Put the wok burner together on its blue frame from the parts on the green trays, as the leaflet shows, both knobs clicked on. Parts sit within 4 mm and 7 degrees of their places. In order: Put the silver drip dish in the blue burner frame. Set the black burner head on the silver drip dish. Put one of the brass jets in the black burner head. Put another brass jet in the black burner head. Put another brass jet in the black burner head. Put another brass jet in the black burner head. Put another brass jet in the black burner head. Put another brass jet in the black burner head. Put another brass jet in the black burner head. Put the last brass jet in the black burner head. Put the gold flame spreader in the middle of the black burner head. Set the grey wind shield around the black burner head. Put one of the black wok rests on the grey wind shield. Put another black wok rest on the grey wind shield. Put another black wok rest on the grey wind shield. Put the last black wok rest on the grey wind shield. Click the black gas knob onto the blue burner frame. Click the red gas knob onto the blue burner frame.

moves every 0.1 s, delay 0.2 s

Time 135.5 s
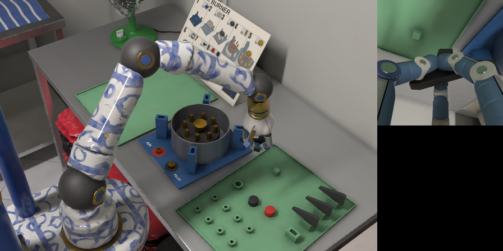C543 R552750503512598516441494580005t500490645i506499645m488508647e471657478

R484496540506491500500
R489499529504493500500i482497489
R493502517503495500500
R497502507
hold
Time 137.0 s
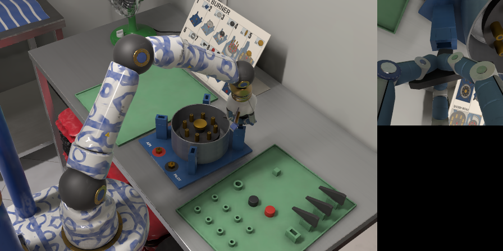C543 R543751527512594531432486572005t500490645i506499645m487508647e467657481

R502501497
R502500496
R502500497499500500500
R500500501493500498500
R498501505487500496500
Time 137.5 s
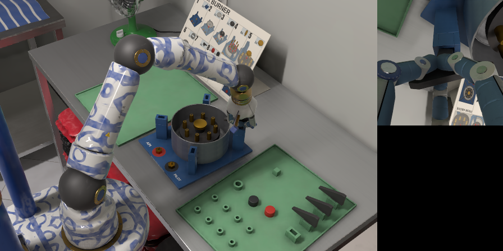C543 R544753526513594531432485572005t500490645i506499645m487508647e468657481

R497503508484500495500
R497504508484500495500
R498503506489500496500i481498489m520485486
R498502504494500498500
R500500501497500499500
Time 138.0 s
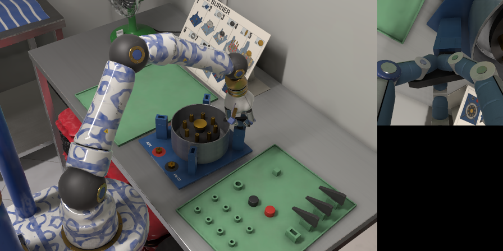C543 R543754529519598509432507573005t500490645i506500645m487508647e462664491

hold
hold
hold
R500503500i481499489
R500507500
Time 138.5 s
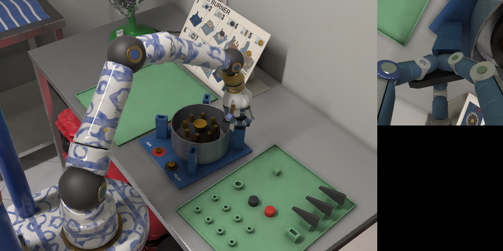C543 R543755529520598505432511573005t500490645i506500645m487508647e461665493

R500508500
R499507500e499504504
hold
R500501500m520484486
hold
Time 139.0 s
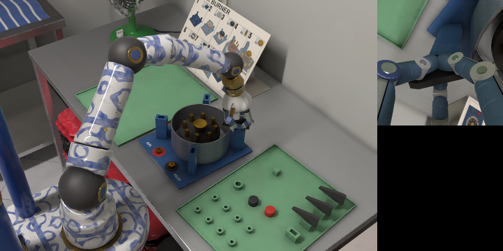C543 R542758529520598505432511573005t500490645i506500645m487508647e462667494

hold
R500500500t500508496i487496493m515488491
Rt500503499i495500498m505496498
Rt500499500i501500500m499500500
Rt500499500i501501500m499501500
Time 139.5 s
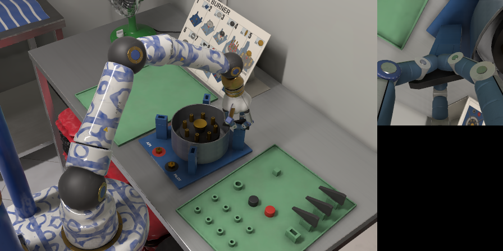C543 R542758530520598505432511573006t500490645i506500645m486508648e462667494

Rt500498499i502501499m499501499
Rt500498499m499501499
Rt500494500i506505500m496502499
Rt500487501i515512501m491504499
Rt500489502i514511502m493503500
Ri509508502m496502500
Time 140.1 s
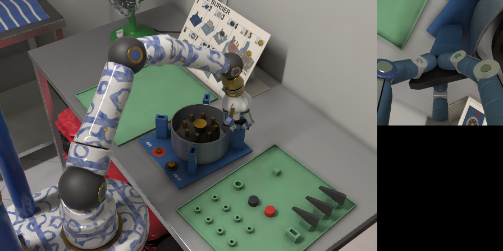C543 R543758529520598505432510573012t500486644i509501644m484510647e462667494

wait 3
Ri501502500
Ri501502501
hold
hold
R500492500i502502501
R500483499t500499500i503502501
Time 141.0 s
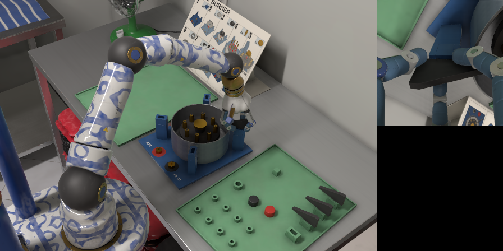C543 R543758529520598505432510573034t500475646i521512646m478513647e462667494

R501473497500501500500i502501500
R504467494500502500500i500500499
R510473484499504501500
R517484472499506501500e507496493
R522496463499508501500
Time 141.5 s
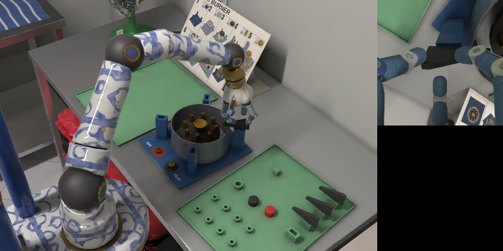C543 R544746527521598505434510574036t500474646i523514647m478513647e461662490

R524504458498510501500
R526510456498511501500
R526513456498511501500
R525514456498510500500e519508498
R524514457497510500500
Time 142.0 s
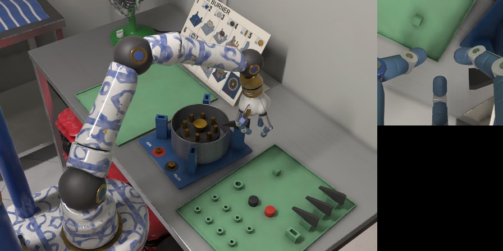C543 R556747506519598499447511584036t500474646i522513646m478513647e470663486

R524514457497510500500
R525514456498510500500
R525514456498510500500
R525514457498510500500e525516492
R525514457498510500500e525519492
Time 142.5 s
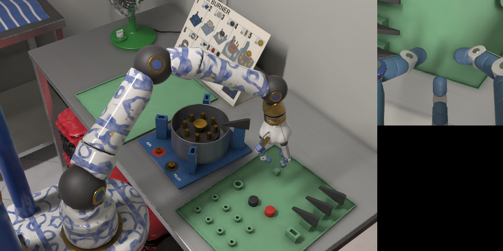C543 R567754485517598492461514591036t500474646i522513646m478513647e479667484

R524514458498510500500
R522512461498509500500
R519511467499508500500
R514509476499506499500
R509507485499503499500
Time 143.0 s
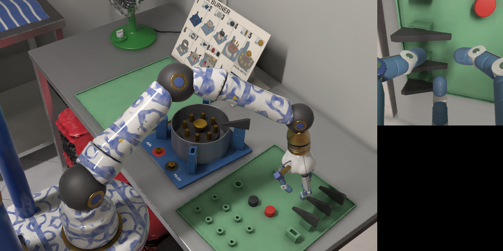C543 R580761463514598486478517596036t500474646i522513646m478513647e494677478

R504503493
hold
hold
R499500500500501500500
hold
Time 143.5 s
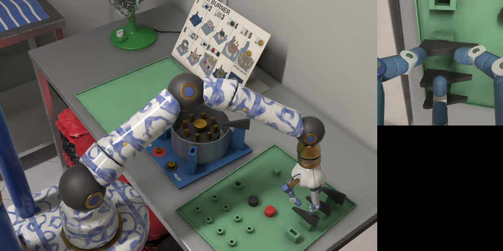C543 R584764455514598484484518597036t500474646i522513646m478513647e498680474

R500500500500500500500
R500501500
R502507499
R503515497500499500500
R504522495
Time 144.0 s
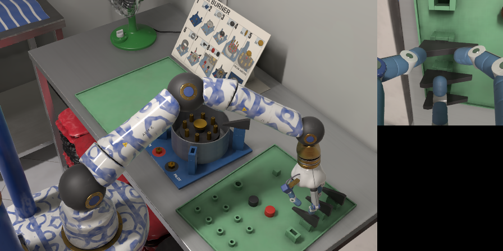C543 R584765455514598484484518597036t500474646i522513646m478513647e499681474

R505525494t500502500i499499500m503499500e508515500
R504522496t500505500i497498500m505497500e507514501
R502517498e505510500
R501509498t500505500i497498500m505497499e502505500
R500503499t500505500i496498500m505497499
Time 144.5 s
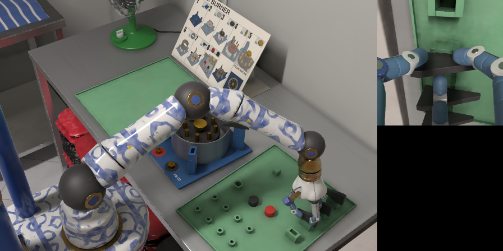C543 R586777453514598484483518597029t500478646i520512646m481511647e503687474

Rt500505500i497498500m505497500
Rt500505500i496498500
Rt500505500i496498500m504498500
Rt500499500i496498500m505497500
Ri496497500m501500500
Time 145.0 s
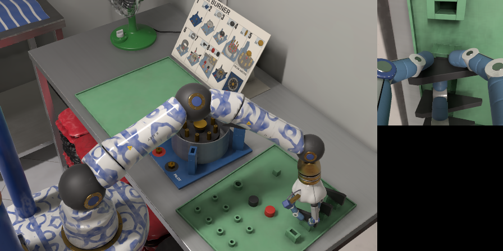C543 R586777453514598484484518597018t500484647i516510646m486508647e503688474

Ri496497500m500500499
Ri495497500
Ri494498499
Ri494498499
hold
Rt500506497i491496495m508496496
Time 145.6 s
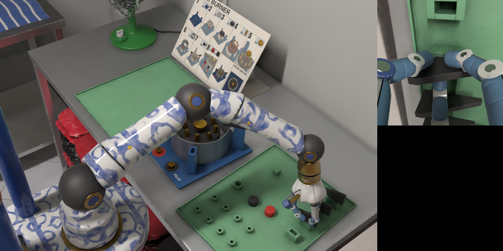C543 R586777453514598484483518597016t500482647i513506647m486508647e503688474

Rt500512495i485493491m515492492
Rt500515493i480490487m520489488
Rt500507497i488496493m514492492
R500498500i491501496m515491491
R500495500i491501496m516490490
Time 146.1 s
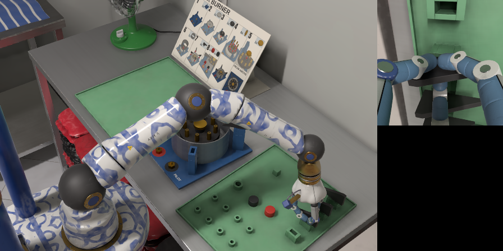C543 R586778452514598484483518597007t500488644i507500644m487508646e503688474

R500490500i491502496m515490491
R500484500
R500480500i490502496m515489490
R500479500t500507497i488501495m517488489
R500482500t500508496i486501493m519487487
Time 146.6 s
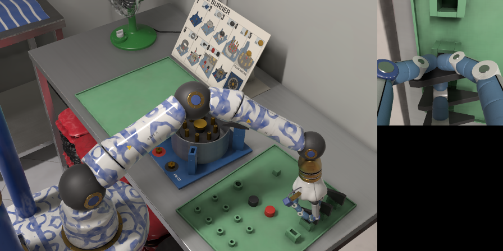C543 R587773453514598484484518597007t500488644i507500644m487508646e502685473

R500489500t500509495i485501492m520486486
Ri485501493
Rm519486487
Ri485502493
R499498500t500507496
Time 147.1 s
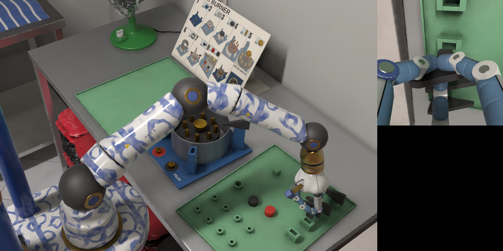C543 R587767453514598484484518597006t500489644i507500644m487508646e501683473

R499491500
R497484502500501500500i485503493
R490479509501507499500
R480477518501513499500e480487516
R470481526501519499500i485504493m519485486e473488524
